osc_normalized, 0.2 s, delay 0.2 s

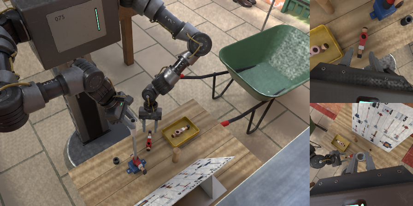R 498 -3 367, 37 38 -85, 71 -70 0, 22. L 398 148 70, 29 -24 -93, -63 -77 0, 46. Base. Camera 996 -277 1169, -51 38 -77, 58 81 2

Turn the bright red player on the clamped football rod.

[0.000, 0.001, -0.083, 0.000, 0.000, 0.000, 1.00, 0.000, 0.000, 0.000, 0.000, 0.000, 0.000, 0.16, 0.000, 0.000, 0.000]
